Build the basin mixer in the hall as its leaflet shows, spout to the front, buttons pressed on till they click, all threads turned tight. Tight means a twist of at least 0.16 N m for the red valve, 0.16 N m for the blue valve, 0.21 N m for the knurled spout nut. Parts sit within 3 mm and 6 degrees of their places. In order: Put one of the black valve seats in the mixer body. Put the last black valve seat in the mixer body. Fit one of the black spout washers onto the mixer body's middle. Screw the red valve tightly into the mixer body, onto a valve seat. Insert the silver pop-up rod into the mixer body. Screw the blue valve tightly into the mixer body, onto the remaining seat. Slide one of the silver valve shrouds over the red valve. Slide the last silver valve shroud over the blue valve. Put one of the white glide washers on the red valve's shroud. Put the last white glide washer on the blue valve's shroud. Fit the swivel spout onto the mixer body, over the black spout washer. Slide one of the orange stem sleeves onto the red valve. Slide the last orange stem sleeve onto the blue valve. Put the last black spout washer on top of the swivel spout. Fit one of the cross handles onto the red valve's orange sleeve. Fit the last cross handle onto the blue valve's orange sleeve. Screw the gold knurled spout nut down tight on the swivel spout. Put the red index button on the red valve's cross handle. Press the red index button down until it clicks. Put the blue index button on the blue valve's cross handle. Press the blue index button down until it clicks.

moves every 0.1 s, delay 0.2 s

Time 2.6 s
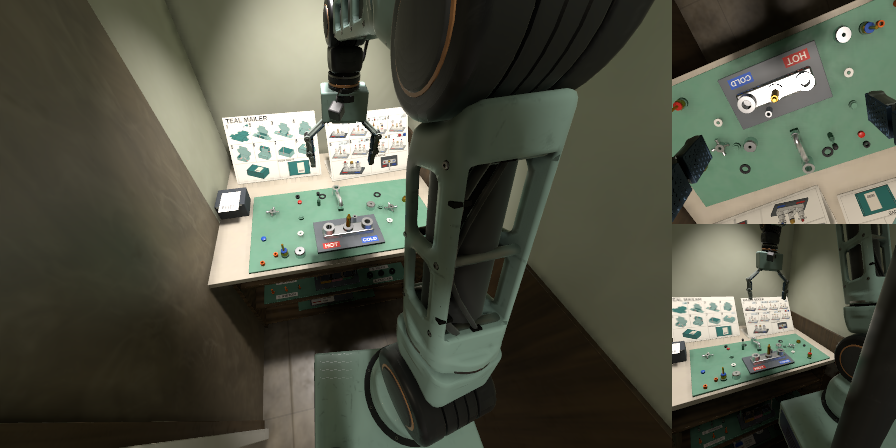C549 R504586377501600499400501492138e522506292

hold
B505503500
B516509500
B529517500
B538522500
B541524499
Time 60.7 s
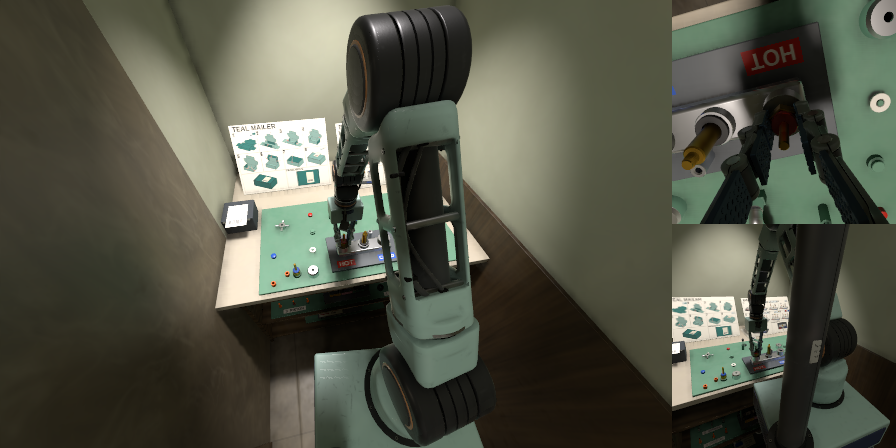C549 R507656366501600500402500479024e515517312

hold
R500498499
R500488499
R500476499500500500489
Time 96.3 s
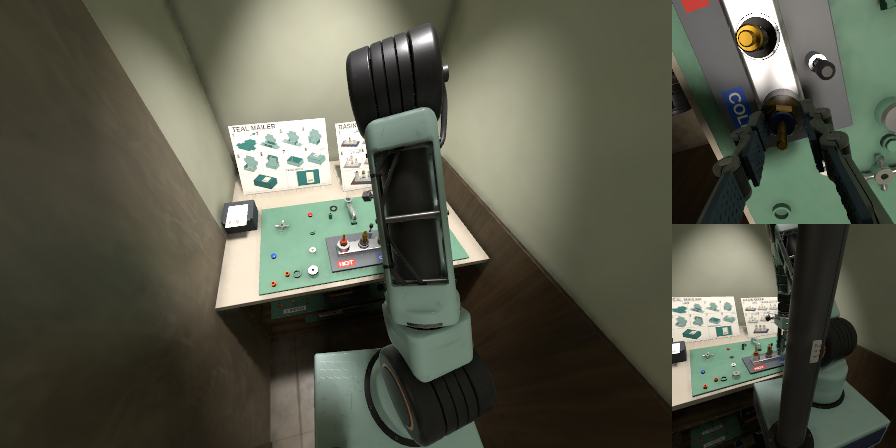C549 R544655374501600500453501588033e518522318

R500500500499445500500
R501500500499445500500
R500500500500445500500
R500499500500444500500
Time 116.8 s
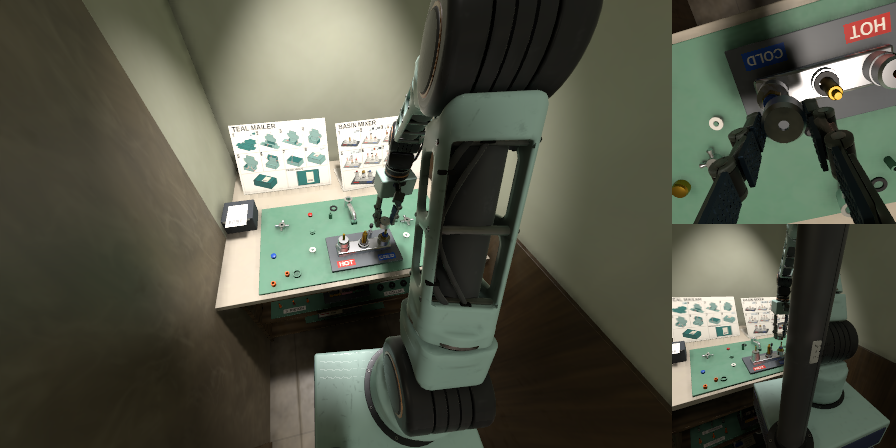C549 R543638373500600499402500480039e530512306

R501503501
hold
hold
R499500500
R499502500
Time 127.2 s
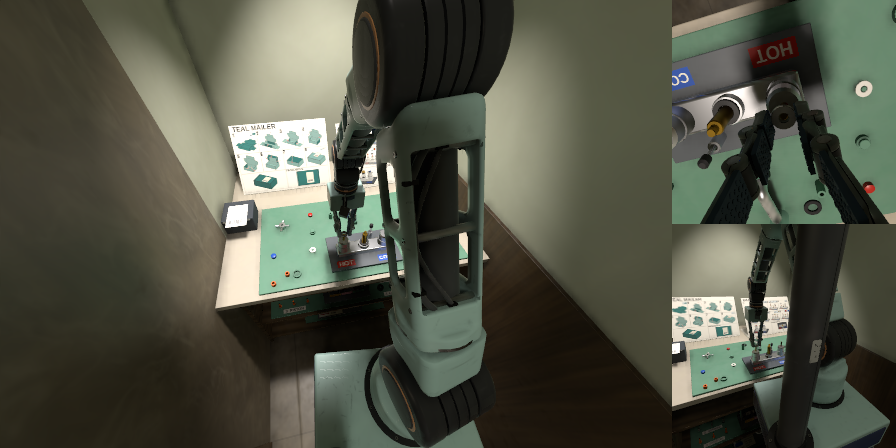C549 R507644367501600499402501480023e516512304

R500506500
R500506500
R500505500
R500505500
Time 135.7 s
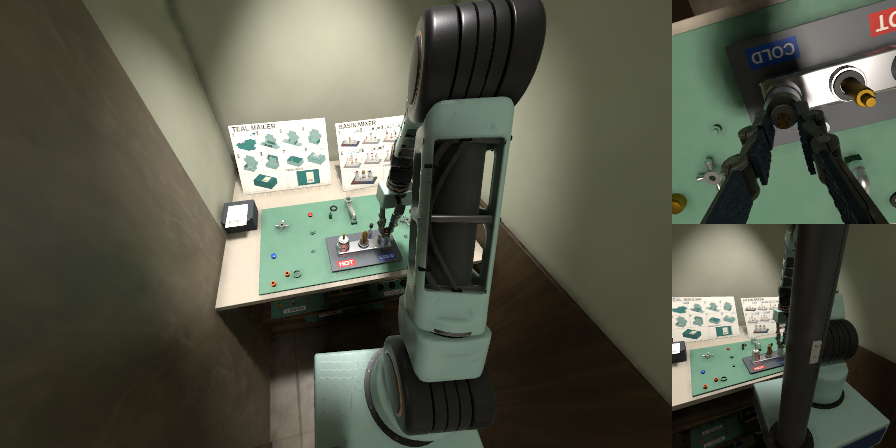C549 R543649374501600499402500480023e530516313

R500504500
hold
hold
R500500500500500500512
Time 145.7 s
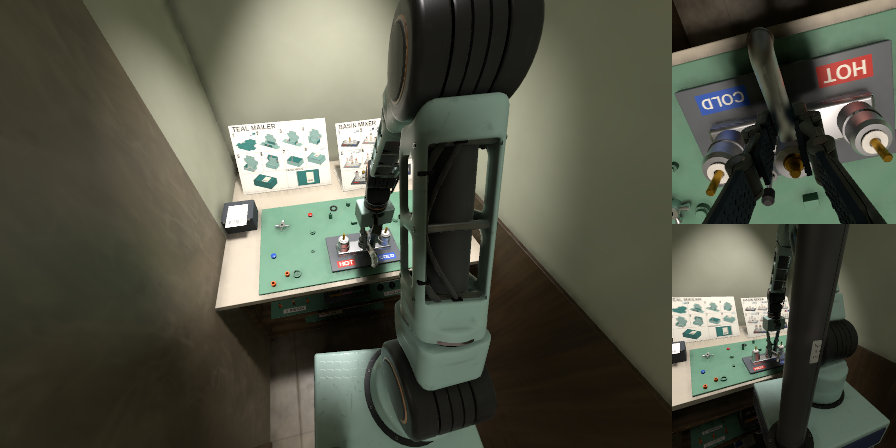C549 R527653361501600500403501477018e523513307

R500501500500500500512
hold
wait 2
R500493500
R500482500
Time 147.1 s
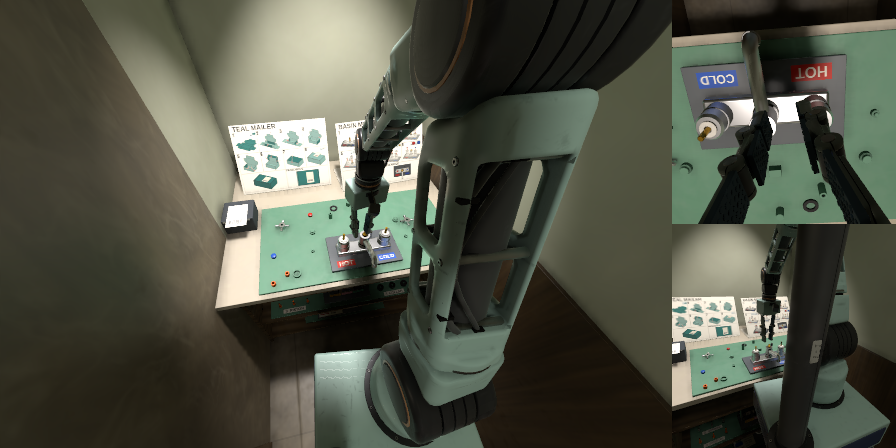C549 R515631358501600500410501456027e523505290

R461511491500482500500
R463513491500482501500
R464513491500482501500
R465514491500482500500
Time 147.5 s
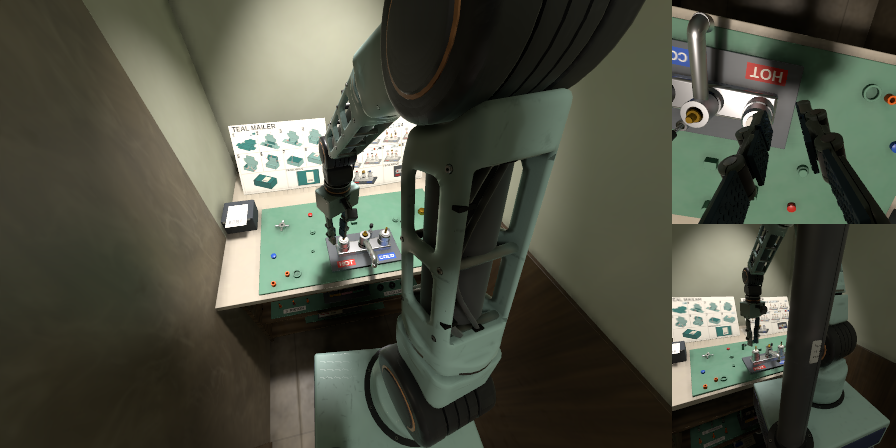C549 R496636353501600500428501430027e518506292

R464517491500482500500
R464518492500482501500
R463520492500482501500e480510512
R463522491500482500500
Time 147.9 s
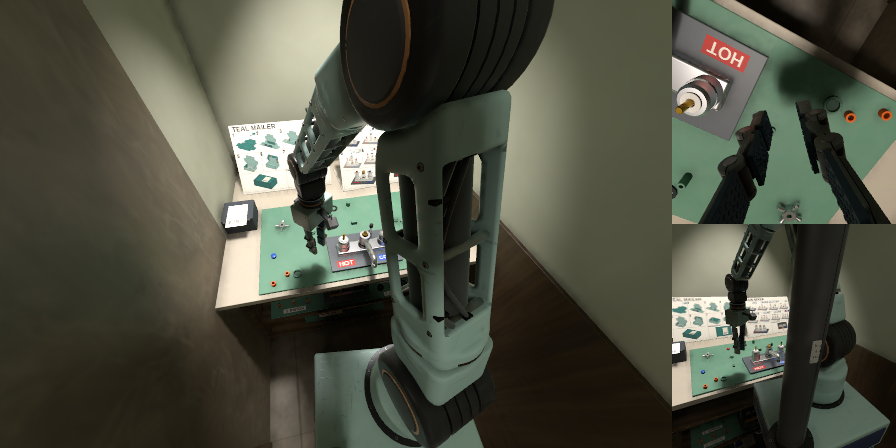C549 R480643349501600500450501413027e512510297

R462525491500482500500
R464527491500484501500
R471526493500487501500
R482522495500493500500
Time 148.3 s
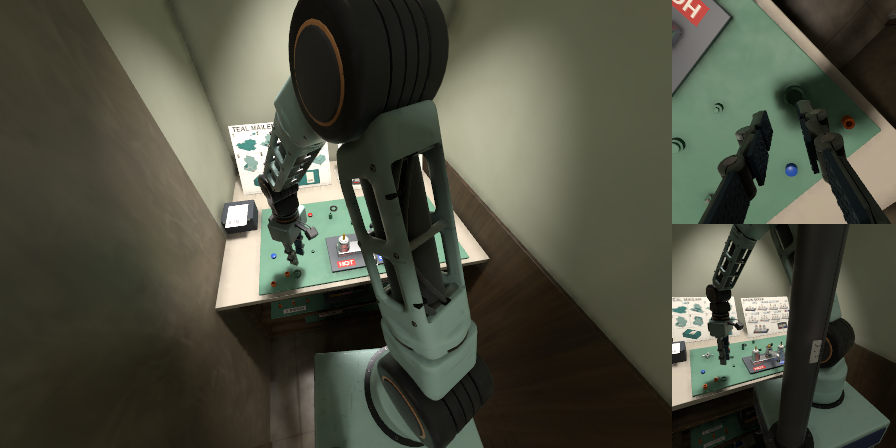C549 R466652346501600500472500404027e501516303

R490515498501497501500
hold
hold
R500499500500500500500
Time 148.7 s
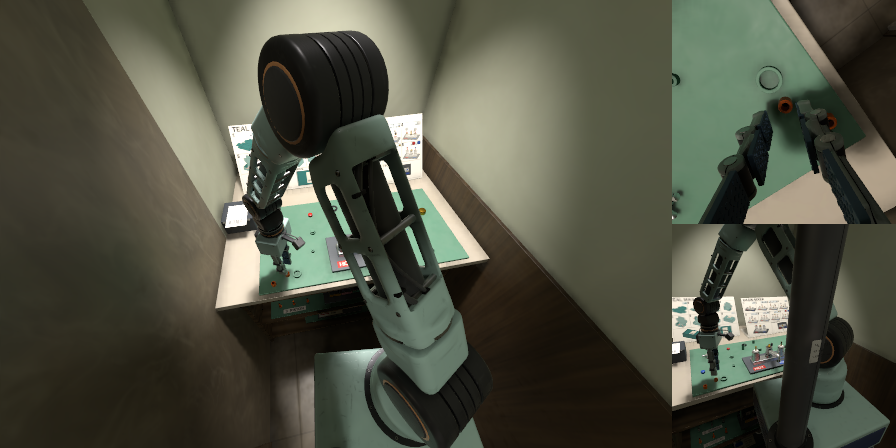C549 R459660344501600500482501402027e497520306

R500500500
hold
R501504500
R500511500
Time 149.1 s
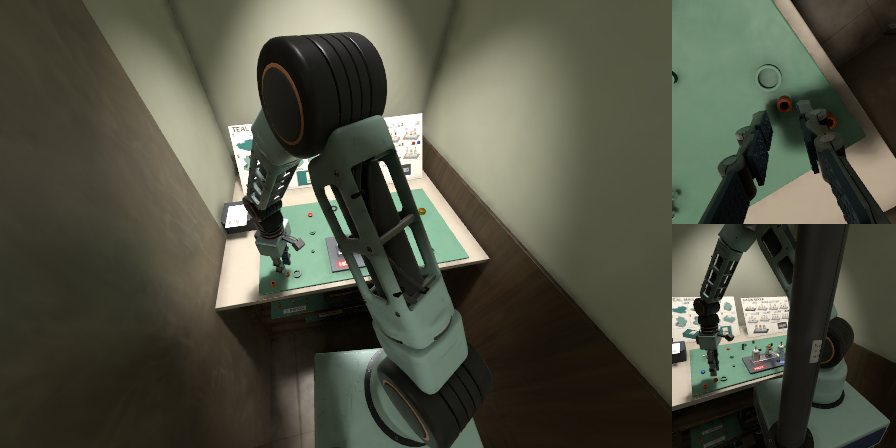C549 R459660344501600500482501402027e497520306

R500517500
R500521500
R500519500
R500513500
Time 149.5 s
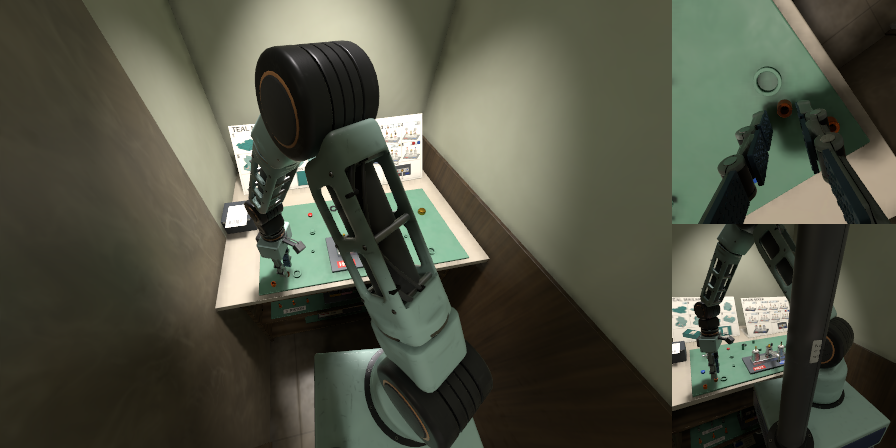C549 R459667344501600500482500402027e494524310

R500507500
hold
R500500500
R500500500500500500480
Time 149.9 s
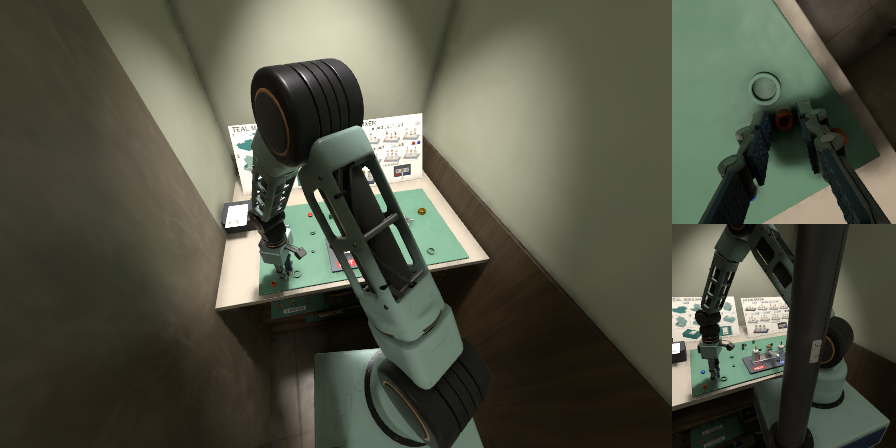C549 R459671344501600500482500402027e492526311

hold
hold
hold
hold
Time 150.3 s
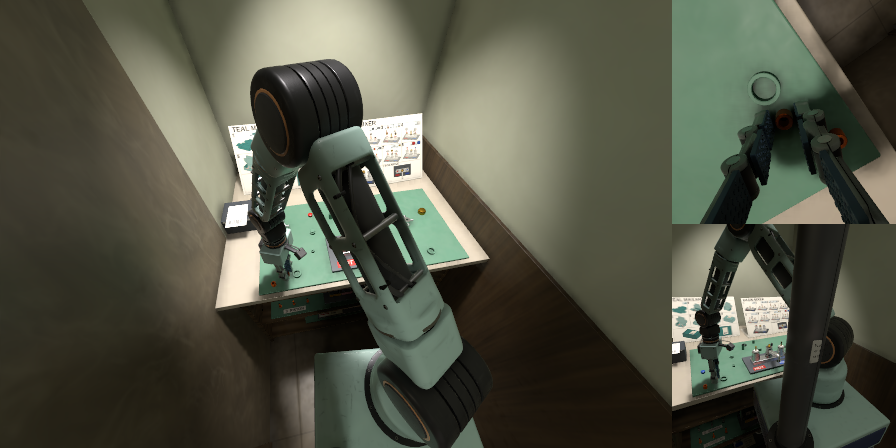C549 R459671344501600500482500402016e492526311

hold
hold
hold
R501488500500504500500
R502476501500508500500
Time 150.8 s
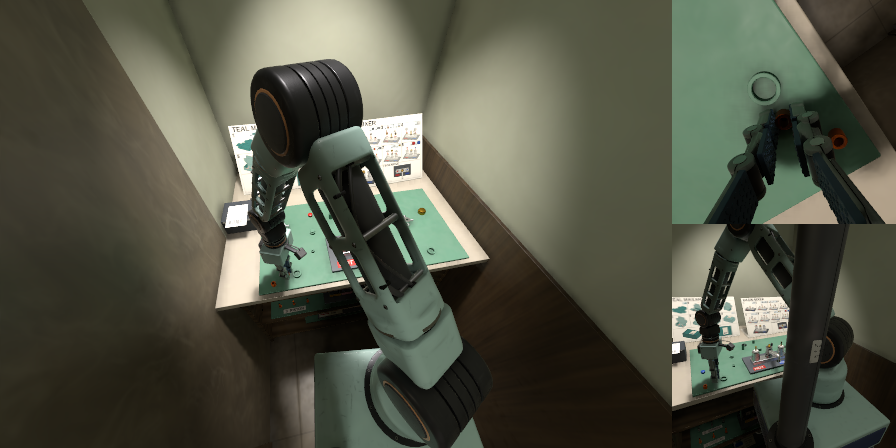C549 R459671344501600500482500402015e492526311

R505467502500512500500
R509464504499516500500
R514465506499518500500
R517469507500518500500
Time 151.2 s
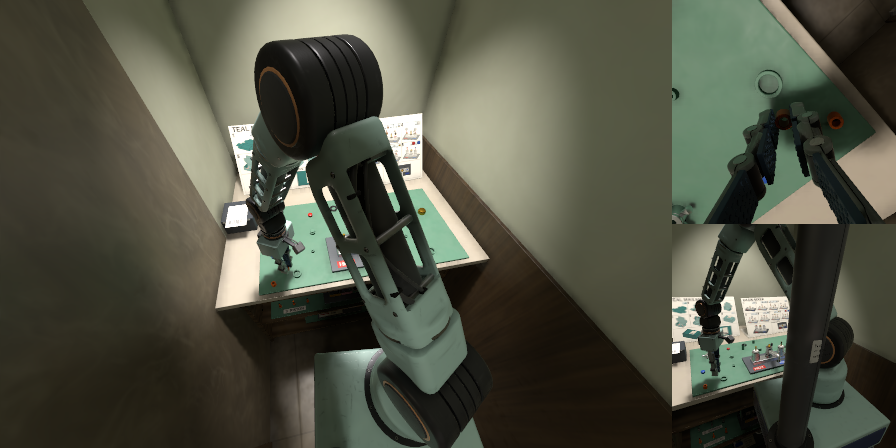C549 R461658345501600500464501407015e498519305

R520474509500518500500
R522478510499517500500
R524481512499518500500
R525485512500518499500
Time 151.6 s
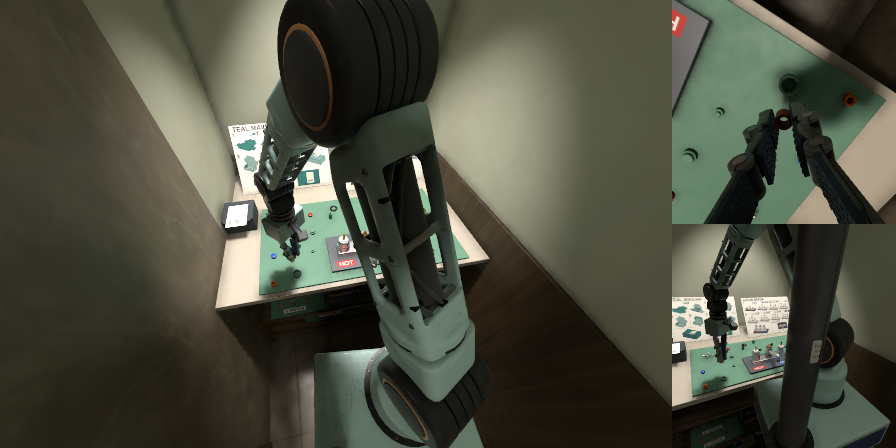C549 R471645349500600500438500422015e505512299

R526487512500518499500
R528489513500518500500
R530491514500518500500
R531493514500518499500
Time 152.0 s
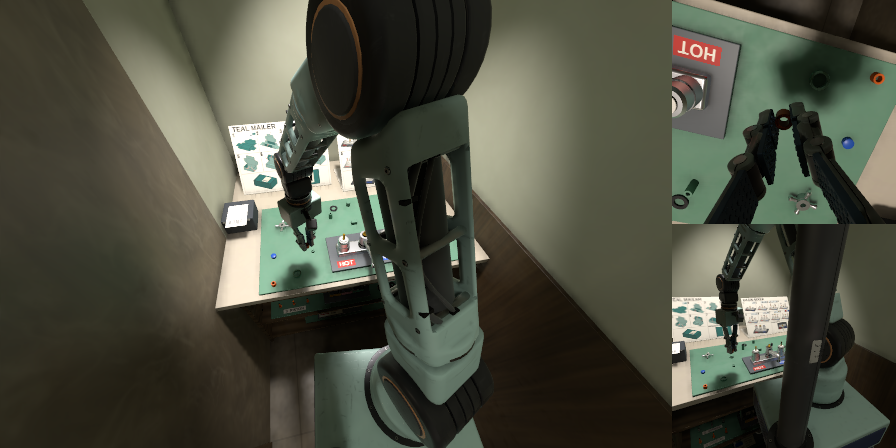C549 R482639355500600500419500442015e510510297

R531495515500518499500
R533498516500518500500
R535501517501517500500
R535504517501516499500
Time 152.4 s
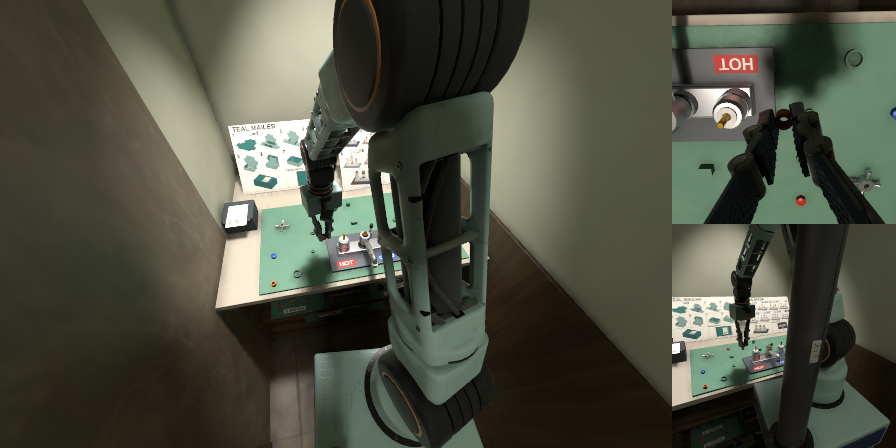C549 R495637361501600499407500463015e514509298

R527508513500511499500
R517510508500505500500
R508507504
hold
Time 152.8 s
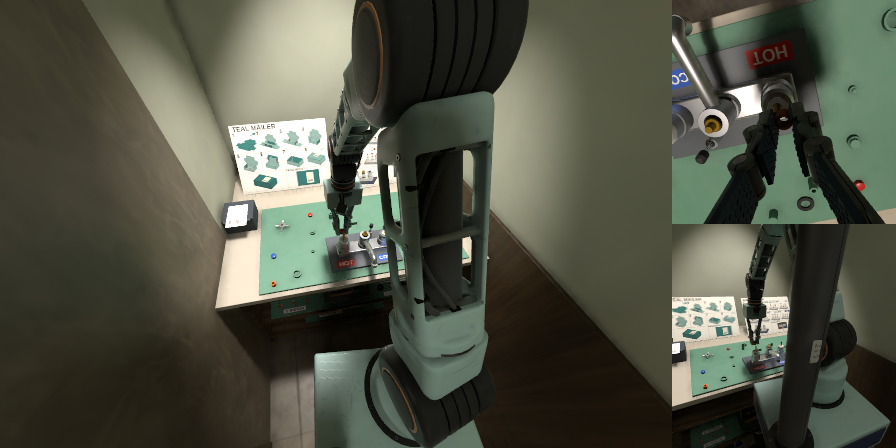C549 R507641366501600500402501480015e516511302

R500500500
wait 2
R500501500
R500503500
R500504499
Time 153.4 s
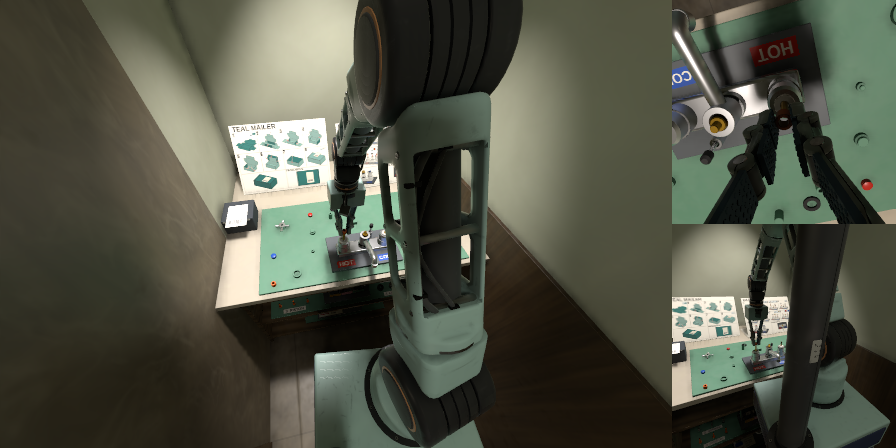C549 R507641367501600500402501479015e516511302

R499505500
R499505500
R500505500
R500505500
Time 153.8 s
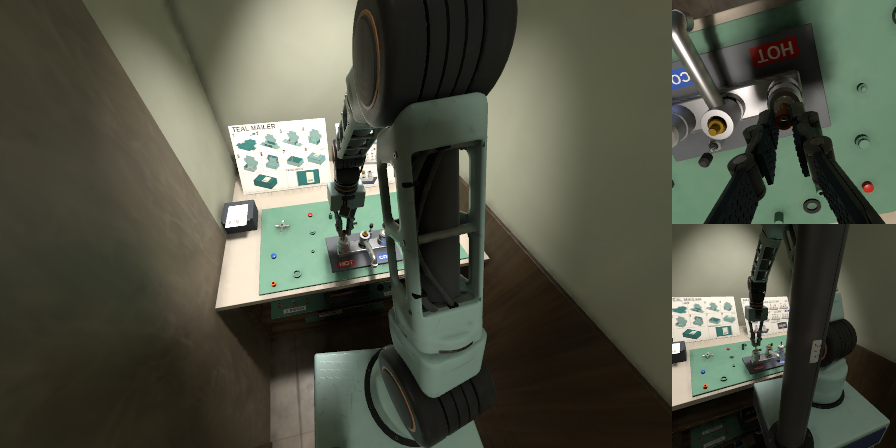C549 R507643367501600500402501479015e516512304

R500506500
R500506500
R500506500e495503502
R500505500
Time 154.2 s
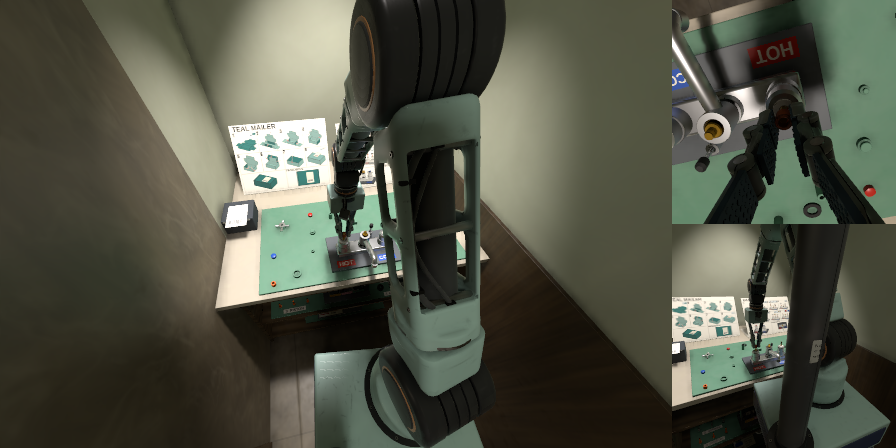C549 R507645366501600500402501479015e515513305

R500505500
R500505500
R500505500
R500503500
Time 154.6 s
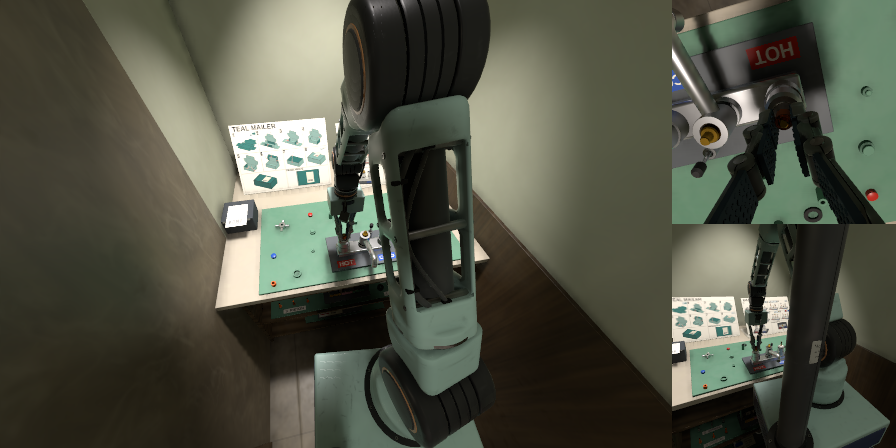C549 R507648366501600500402501479015e514514306

hold
hold
R500500500500501500512
hold
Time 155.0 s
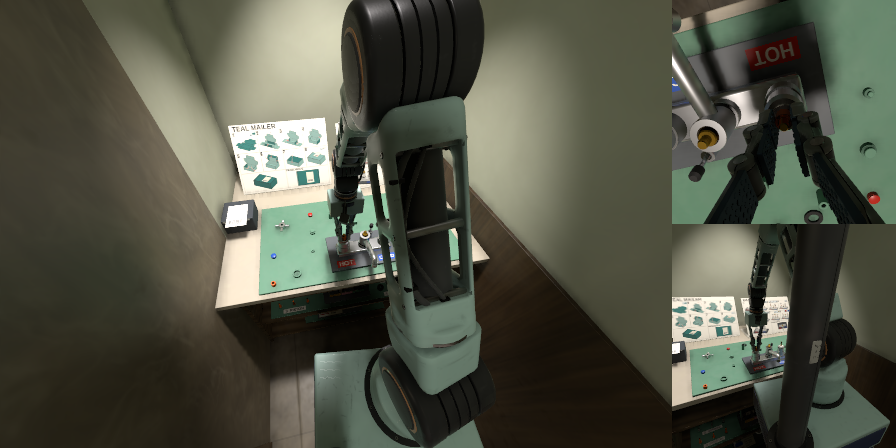C549 R507648366501600500402501479015e514514307

hold
hold
R500496500
R500486500
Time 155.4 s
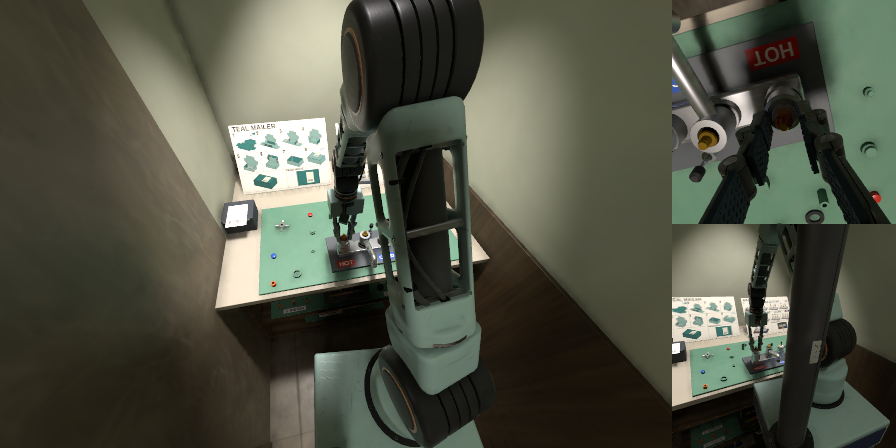C549 R507648366501600500402501480027e514514307

R498478499
R493475496
R483480491
R470489484
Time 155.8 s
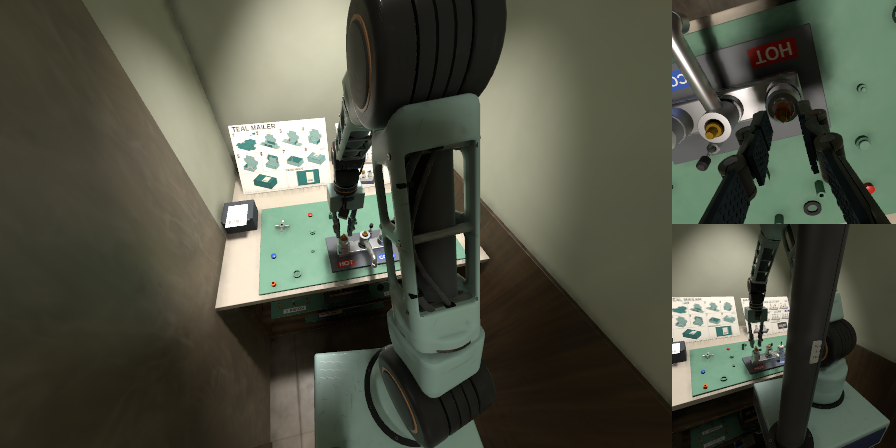C549 R505639365501600500402501480027e515511301

R460497478
R456504476
R455509476
R456513476
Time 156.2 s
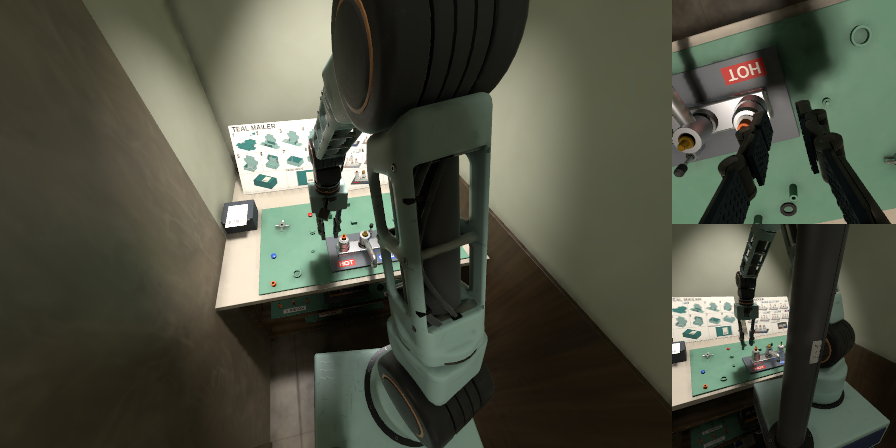C549 R488639356501600500402501480027e511509295

R457514477
R458516477
R458518477
R459520478
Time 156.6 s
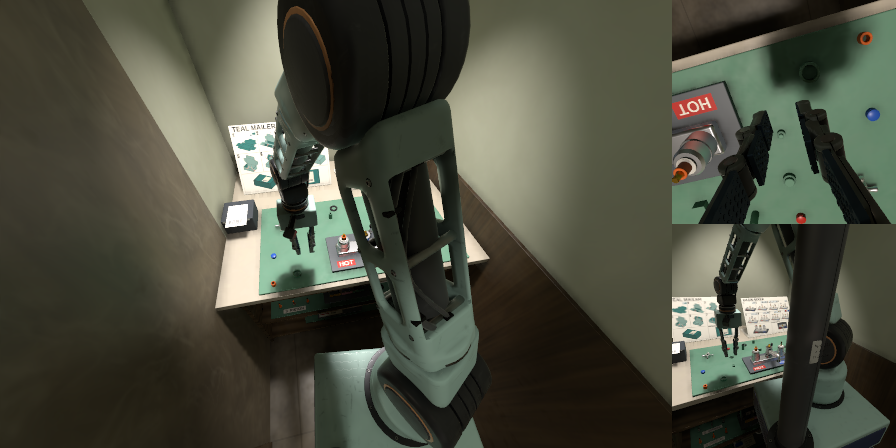C549 R471644347502600500402502480027e502511294

R460522479
R463523481
R470523484
R481520489
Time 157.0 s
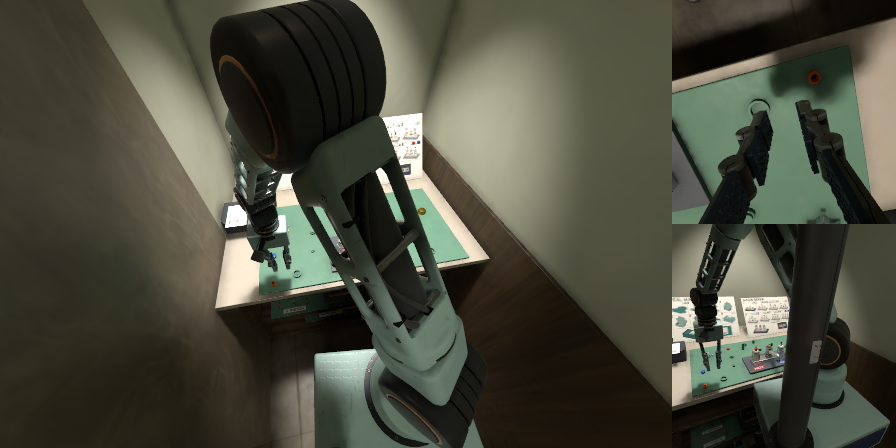C549 R454654338502600500402502480027e491517295

R491514495
R497507498
hold
hold
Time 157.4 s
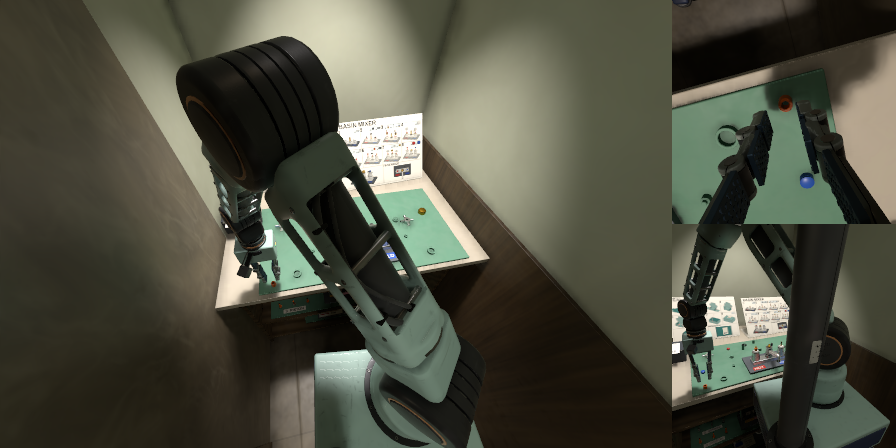C549 R449660335501600500402501480027e485521296

hold
R500507501
R500515500
R500520500
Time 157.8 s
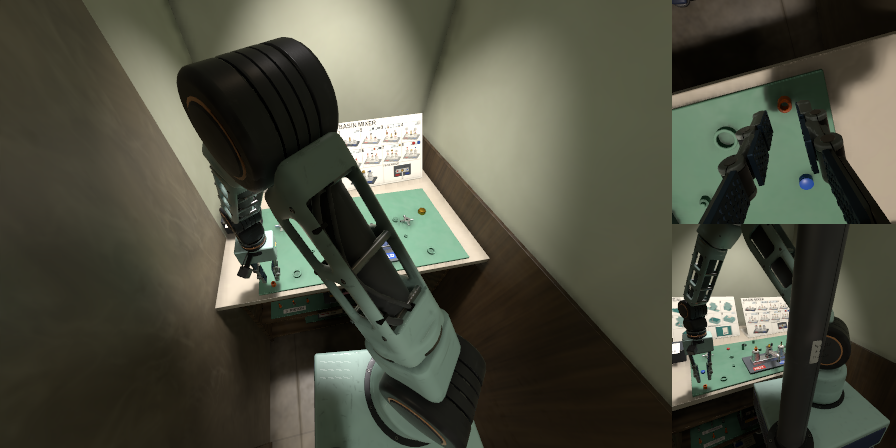C549 R449662335501600500402501480027e485521296

R500520500
R500515500
R499510500
R500505500
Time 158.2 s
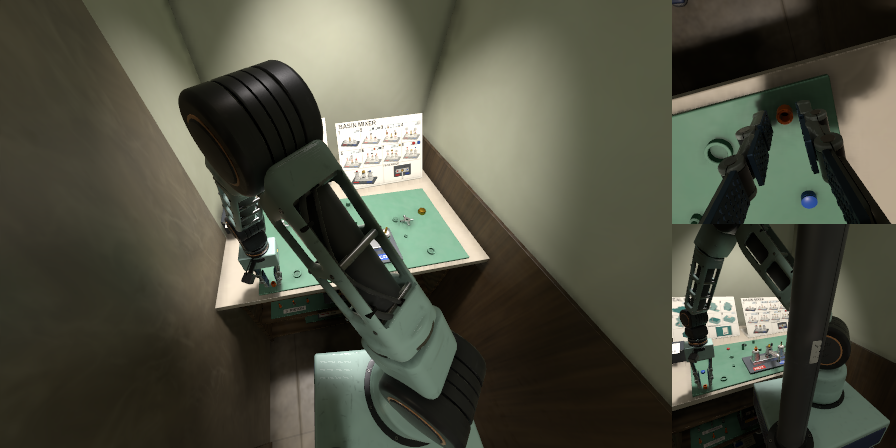C549 R449670335501600500402501480027e482526300

hold
hold
R500500500500500500480
hold
hold
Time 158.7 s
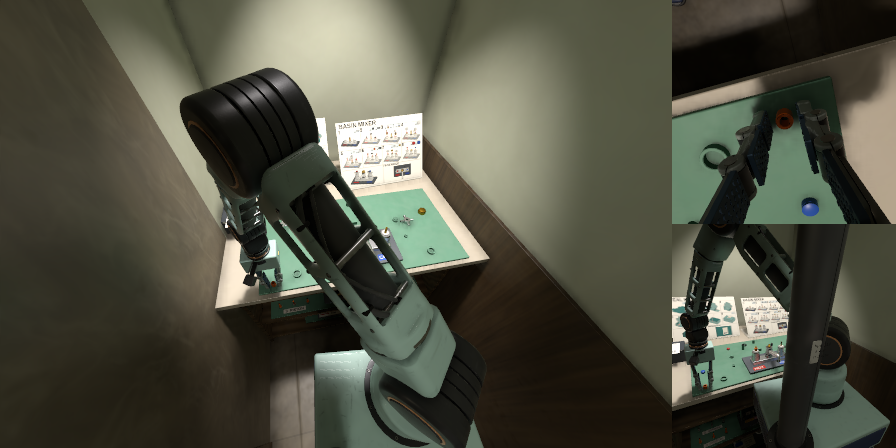C549 R449671335501600500402501480027e481526300

hold
hold
hold
hold
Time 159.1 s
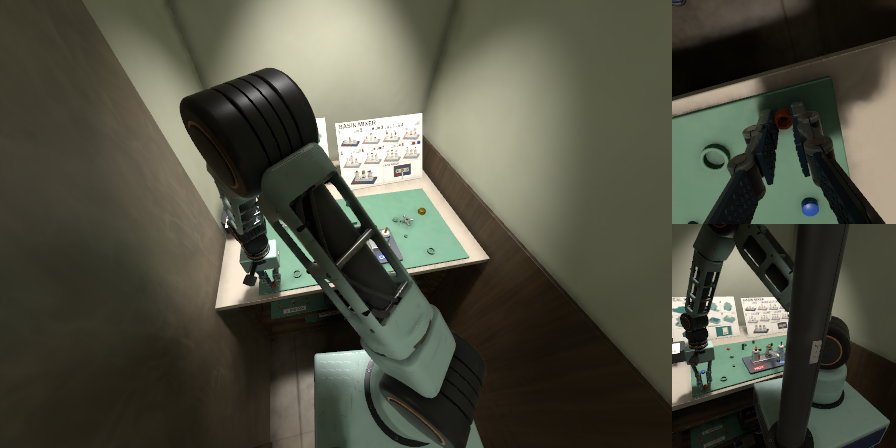C549 R449671335501600500402501480015e481526300

hold
R504489502
R510479504
R523472509
R535472514
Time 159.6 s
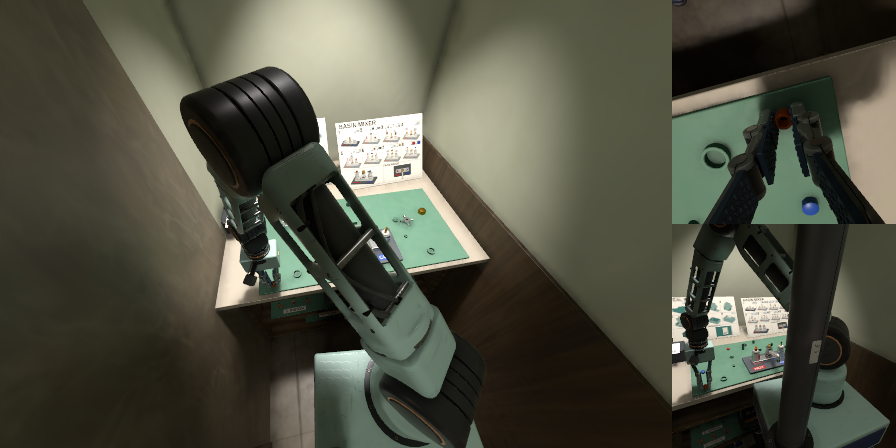C549 R451666336501600500402501480015e484523299

R542473517
R545477518
R546479519
R546481519
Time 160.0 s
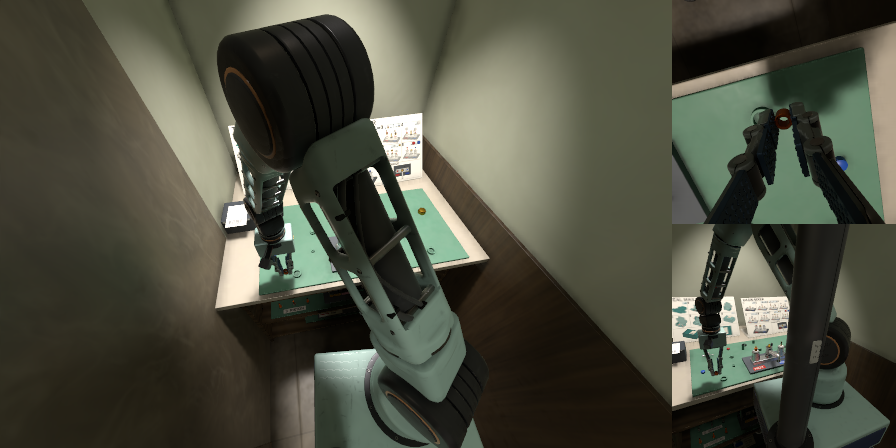C549 R465656342500600500402500480015e498515298

R546482519
R546483518
R546485519
R547486519
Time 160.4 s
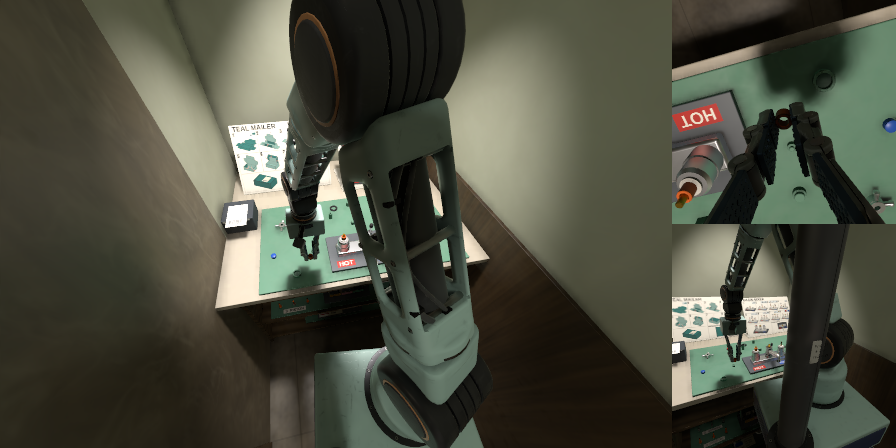C549 R485647350500600500402500480015e510510297

R548486520
R548487520
R549489520
R548490520
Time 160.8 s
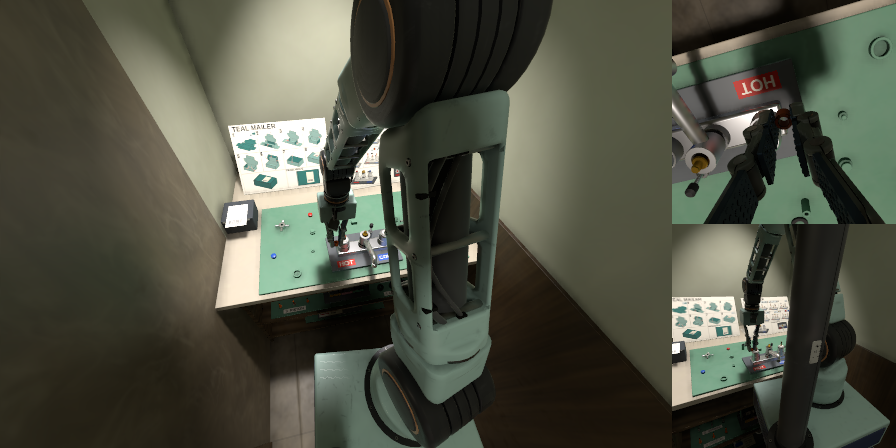C549 R506641358500600500402500480015e519508298

R549492520e511502509
R547494520
R546499519
R543503517
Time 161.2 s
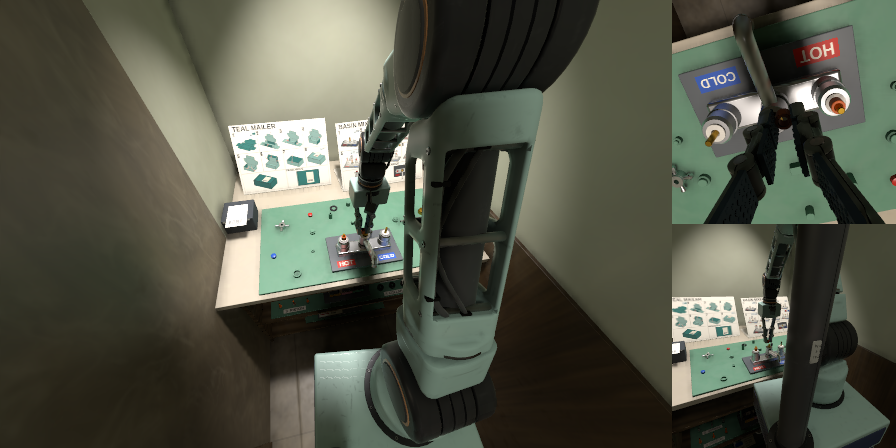C549 R527637367500600499402500480015e525510302

R531509512
R516512507
R506508503
R502503501
